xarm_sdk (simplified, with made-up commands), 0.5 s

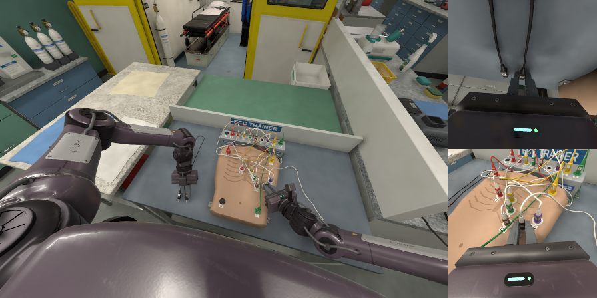R 424 -99 93, 69 47 -55, 56 -83 0, 12. L 319 253 19, -55 -14 -82, 25 -97 0, 12. Base. Camera 121 17 718, 58 15 -80, 26 -97 0
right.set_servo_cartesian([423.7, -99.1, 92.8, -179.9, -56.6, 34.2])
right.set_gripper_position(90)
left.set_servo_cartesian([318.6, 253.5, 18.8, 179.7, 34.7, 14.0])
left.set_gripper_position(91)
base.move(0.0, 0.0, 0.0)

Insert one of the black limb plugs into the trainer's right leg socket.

right.set_servo_cartesian([420.4, -100.6, 93.0, -180.0, -54.9, 34.3])
right.set_gripper_position(190)
left.set_servo_cartesian([318.2, 245.2, 58.8, 169.3, 21.5, -1.9])
left.set_gripper_position(0)
base.move(0.1, -0.1, 0.0)
